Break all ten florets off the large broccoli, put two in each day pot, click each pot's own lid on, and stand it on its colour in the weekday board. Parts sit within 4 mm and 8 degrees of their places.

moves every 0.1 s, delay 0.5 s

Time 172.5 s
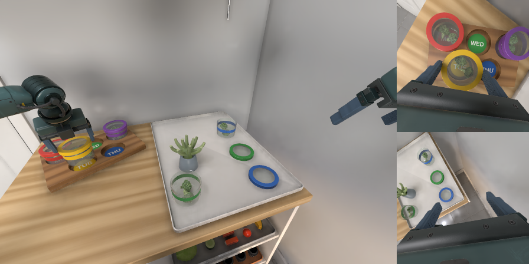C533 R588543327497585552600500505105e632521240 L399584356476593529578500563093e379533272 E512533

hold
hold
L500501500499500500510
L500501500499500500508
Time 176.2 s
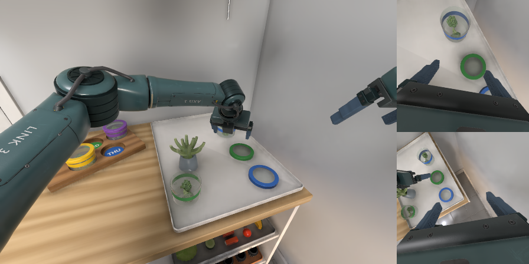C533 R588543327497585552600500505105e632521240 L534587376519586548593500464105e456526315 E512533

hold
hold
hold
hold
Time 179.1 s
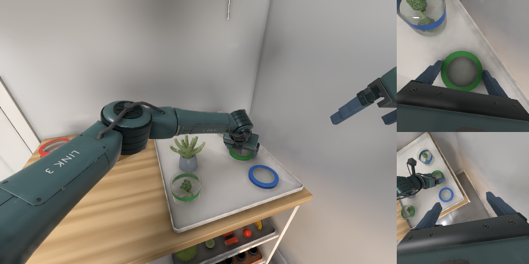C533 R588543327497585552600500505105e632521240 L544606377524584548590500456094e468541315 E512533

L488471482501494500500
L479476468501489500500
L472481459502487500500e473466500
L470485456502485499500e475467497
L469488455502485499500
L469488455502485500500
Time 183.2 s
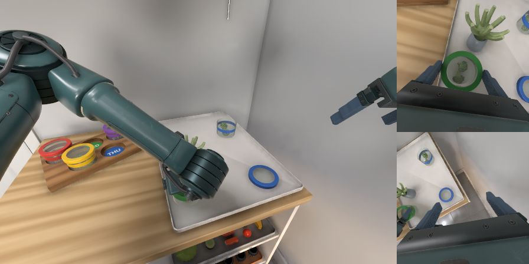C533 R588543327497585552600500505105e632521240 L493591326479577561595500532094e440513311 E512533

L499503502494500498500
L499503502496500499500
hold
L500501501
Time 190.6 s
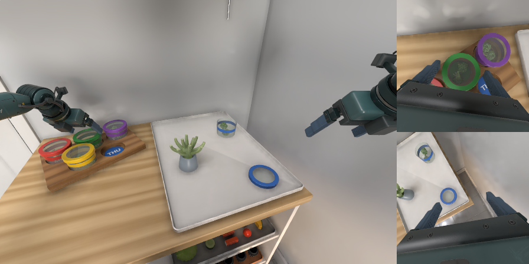C533 R579557332497585552600500505105e631522246 L393586382501585553600500498101e382534279 E512533

R474539515501499500500 L500500500
R477536514
R482529510e486509519
R487520507 L500500500
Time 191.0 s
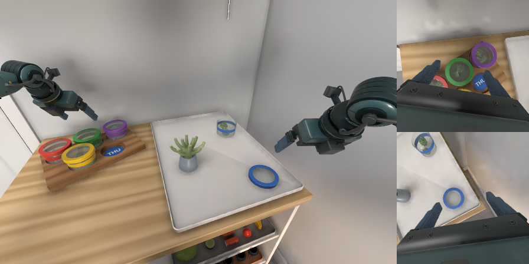C533 R568574339497585552600500506105e626525257 L393573382501585553600500498101e382531278 E512533

R493509503
R498503501
hold
hold
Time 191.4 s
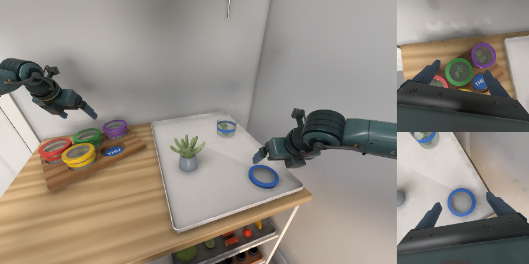C533 R559588344496585553600500507105e619531268 L393572382501585553600500498101e382531278 E512533

hold
hold
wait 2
R499500501
hold
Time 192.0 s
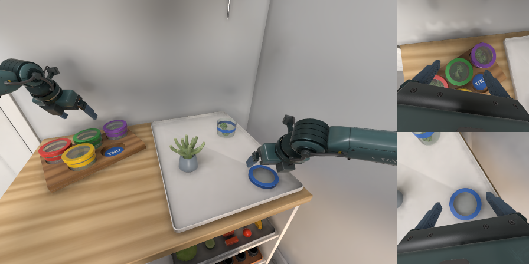C533 R555594346496585553600500507105e616533272 L393572382501585553600500498101e382531278 E512533

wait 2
R500514499500500499500
R499527499
R499531499
R500523499
R500513499
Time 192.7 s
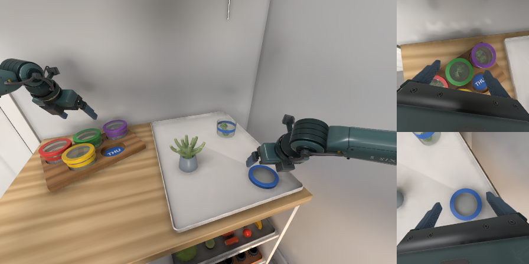C533 R555594346496585553600500507105e616533272 L393572382501585553600500498101e382531278 E512533

hold
hold
R500500500500500500477
hold
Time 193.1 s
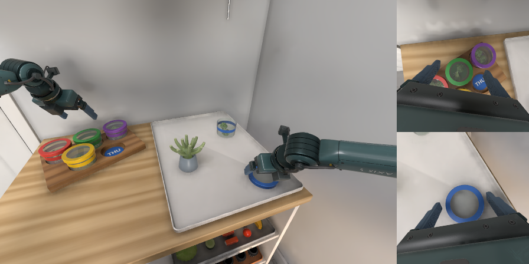C533 R555603346497585553600500507105e615537273 L393573382501585553600500498101e382531278 E512533

hold
hold
hold
hold
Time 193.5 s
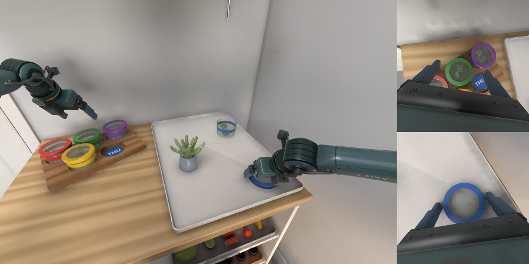C533 R555605345497585553600500507105e615539274 L393572382501585553600500498101e382531278 E512533

R500485500
R500470500e501482497
R500454501
R499448500
R499445500
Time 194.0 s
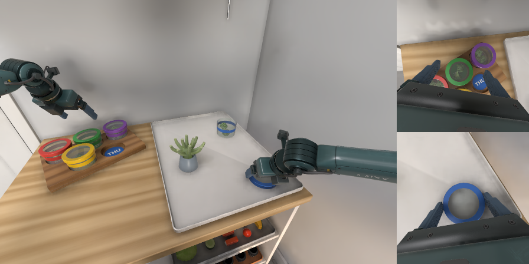C533 R555605346497585553600500507094e615539274 L393572382501585553600500498101e382531278 E512533

R500448500
R500458500
R500471500e498485497
R499486500
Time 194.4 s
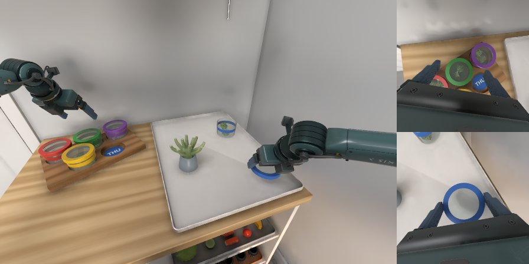C533 R555592346497585553600500507094e616533272 L393572382501585553600500498101e382531278 E512533

R500495501
hold
hold
B499500500
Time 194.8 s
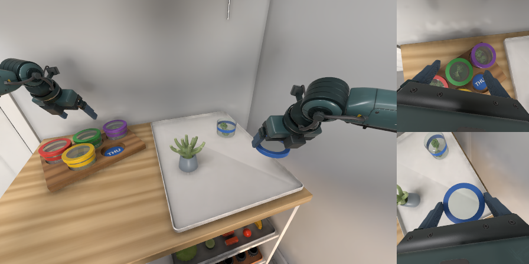C533 R555574345497585553600499507094e616524270 L393572382501585553600500498101e382531278 E512533

B492495500
B480487500
B470481500
R501498497 B470481500
B480488500
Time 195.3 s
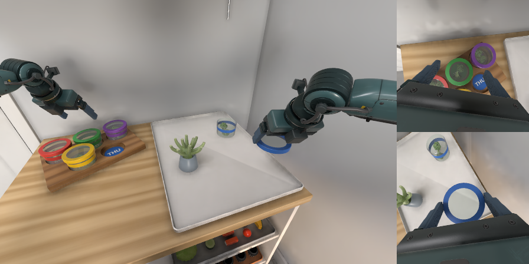C533 R555570346497585553600499507094e616522270 L393572382501585553600500498101e382531278 E512533

B493496502
B500501508
B502503517
B501503527
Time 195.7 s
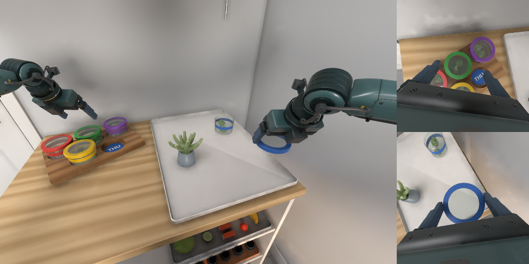C533 R555570346497585553600499507094e616522270 L393573382501585553600500498101e382531278 E512533

B500503536
B500504545
B500505553
B499506560
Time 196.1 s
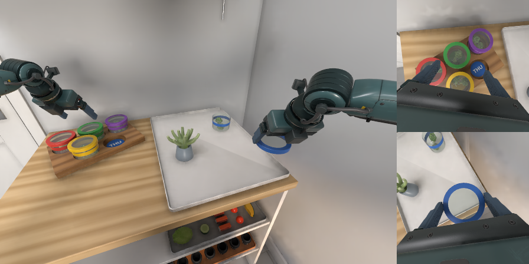C533 R555570345497585553600499507094e616522269 L393572382501585553600500498101e382531278 E512533

B499506566
B499506571
B500507576
B500507581
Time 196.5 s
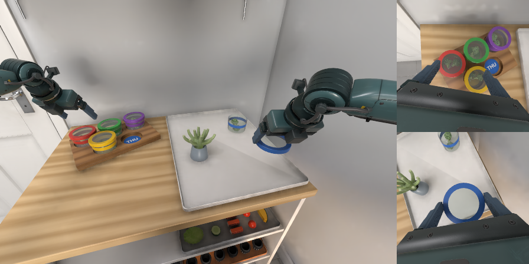C533 R554570345497585553600499507094e615522270 L393572382501585553600500498101e382531278 E512533

B500508584
B499508585
B499508585
B499507586
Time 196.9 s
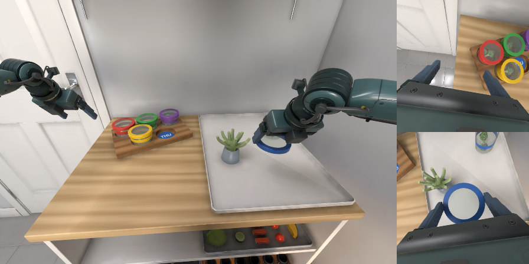C533 R555570345497585553600499507094e616522270 L393572382501585553600500498101e382531278 E512533

B499507584
B500507581
B500507578
B500507574
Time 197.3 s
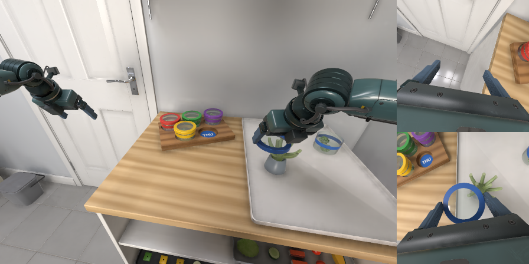C533 R555570345497585553600499507094e613522273 L393572382501585553600500498101e380531275 E512533

B499507568
B500506562
B500505555
B500504547
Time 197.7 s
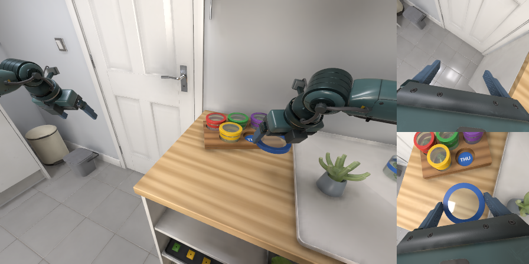C533 R555570345497585553600499507094e614522273 L393572382501585553600500498101e380531275 E512533

B500503538
B500503530
B500502521
B500501511
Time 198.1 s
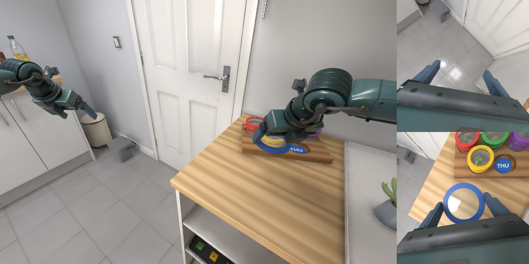C533 R555570345497585553600499507094e616522270 L393572382501585553600500498101e382531278 E512533

hold
hold
hold
hold
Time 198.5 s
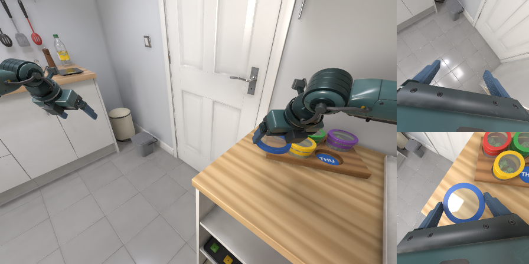C533 R555570345497585553600499507094e616522270 L393572382501585553600500498101e382531278 E512533

E499499
E484497
E458494
E423489
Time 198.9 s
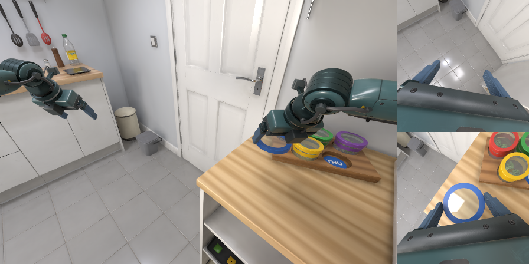C533 R555570345497585553600499507094e616522270 L393572382501585553600500498101e382531278 E512533

E390485
E366481
E353479
E352479
E365481
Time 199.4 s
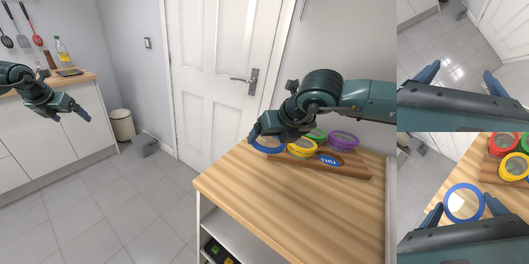C533 R548570348494585553599499512094e613522276 L385573375498585553600500503101e379531272 E508532

E390485
E424490
hold
hold
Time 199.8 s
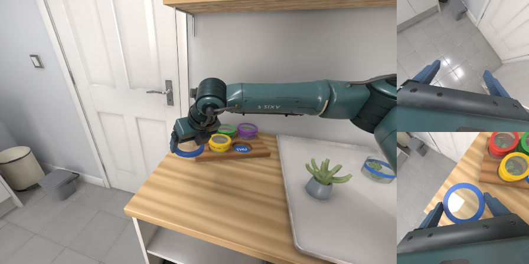C529 R483572353470585543581499558094e575524321 L327575299473585545586500551101e372533206 E480528

hold
hold
hold
hold
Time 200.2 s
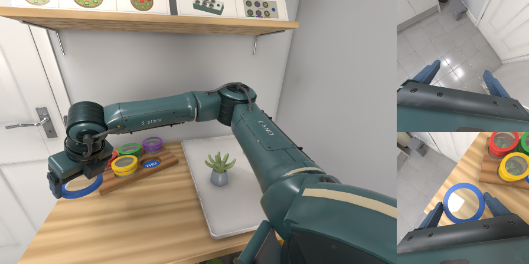C525 R422574327452585523543499590094e518526343 L312576203454585527551500586101e397535143 E451524

hold
R510500509500505500500
R522500520500511501500
R534500530501517501500
R540500535501521500500
R543500538501523500500e535500505
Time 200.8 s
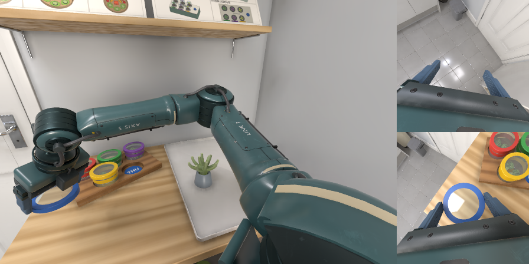C524 R416574321451585520537499593094e511526344 L314577191453585524545500589101e402535137 E447524

R544500539501524501500
R545500539501524501500
R545500538501523500500
R545500538501523500500
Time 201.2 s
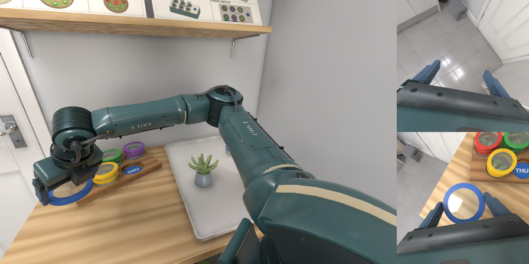C524 R422574326452584525546500589094e518527346 L314577191453585524545500589101e402535137 E447524

R545500538501523500500e530505498
R546500538502523500500
R546499537502524500500
R546500537502524500500
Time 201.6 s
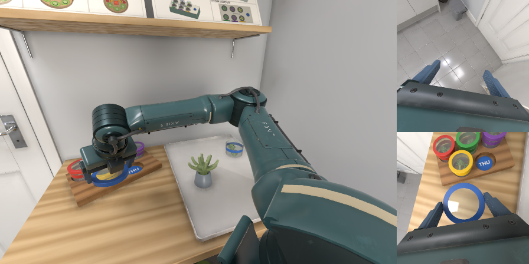C524 R441574344463583542575500566094e532528348 L314577191453585524545500589101e402535137 E447524

R546500537502523500500
R546500537502523499500
R546500536501523499500
R546500536501523500500e516504495
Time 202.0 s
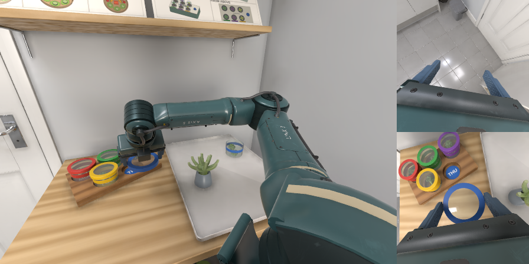C524 R457574359476582552591500542094e545531347 L314577191453585524545500589101e402535137 E447524

R546500536502523500500
R546499535502523499500
R546500534502523499500
R546500535502523499500
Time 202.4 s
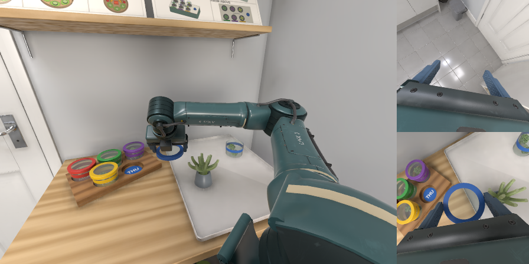C524 R478574376497580559600500505094e555536346 L314577191453585524545500589101e402535137 E447524

R546502534502523499500
R543512532502522499500
R540522529502520499500
R536528527501518499500
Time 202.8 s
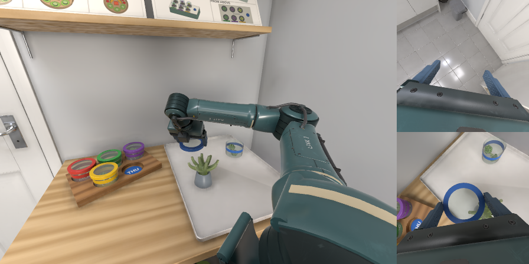C524 R497574391517579558596500473094e561538344 L314577191453585524545500589101e402535137 E447524

R532528524501516499500
R525523518501513499500e491498503
R517516512501509499500e494499502
R508507506e497500501
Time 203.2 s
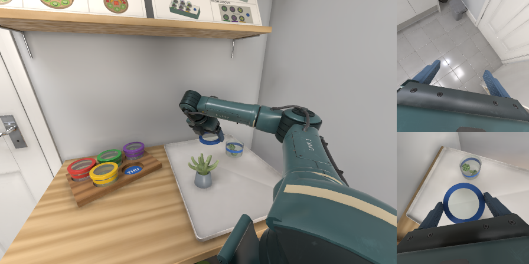C524 R515576406536578551582500443094e563540344 L314577191453585524545500589101e402535137 E447524

R502503502500501500500
hold
hold
hold
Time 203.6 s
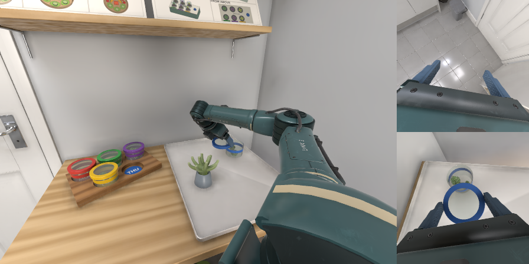C524 R529587416548577542566500425094e560541345 L314577191453585524545500589101e402535136 E447524

hold
hold
R507503507
R516506515
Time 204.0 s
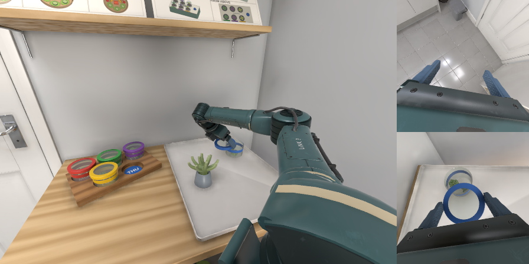C524 R531588418550577541563500422094e559541345 L314577191453585524545500589101e402535137 E447524

R523509522
R525510524
R521509520
R516506514
R512503510
R510501508
